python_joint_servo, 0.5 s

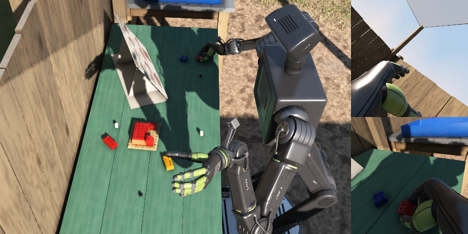R joints -45 49 23 72 8 -2 120, 253 -699 16, 68 11 -72, 17 -99 0, 14, tips 15 27 124, 16 68 125, 7 44 63, -9 41 57, -21 40 52. L joints 29 42 14 138 -14 -76 105, 432 443 624, 98 9 16, 14 -92 -36, 96, tips 15 12 123, 21 -106 124, 4 -106 125, -13 -107 122, -28 -104 102. Torso joints 454. Base. Camera 457 1074 1512, -3 -67 -74, -100 3 2
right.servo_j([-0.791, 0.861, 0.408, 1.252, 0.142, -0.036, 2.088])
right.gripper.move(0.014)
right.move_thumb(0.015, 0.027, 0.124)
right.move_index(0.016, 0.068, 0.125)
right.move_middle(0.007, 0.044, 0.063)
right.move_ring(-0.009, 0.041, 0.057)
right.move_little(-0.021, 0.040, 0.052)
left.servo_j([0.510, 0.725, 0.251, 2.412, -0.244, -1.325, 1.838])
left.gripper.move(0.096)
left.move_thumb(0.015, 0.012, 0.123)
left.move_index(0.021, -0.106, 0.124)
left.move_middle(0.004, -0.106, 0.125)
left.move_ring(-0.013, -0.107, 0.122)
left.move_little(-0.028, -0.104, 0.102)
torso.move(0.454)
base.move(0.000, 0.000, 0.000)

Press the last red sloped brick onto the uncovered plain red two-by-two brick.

right.servo_j([-0.881, 0.885, 0.469, 1.331, 0.172, -0.073, 2.104])
right.gripper.move(0.000)
right.move_thumb(0.017, 0.046, 0.118)
right.move_index(0.018, 0.048, 0.119)
right.move_middle(0.007, 0.045, 0.062)
right.move_ring(-0.010, 0.043, 0.055)
right.move_little(-0.021, 0.042, 0.051)
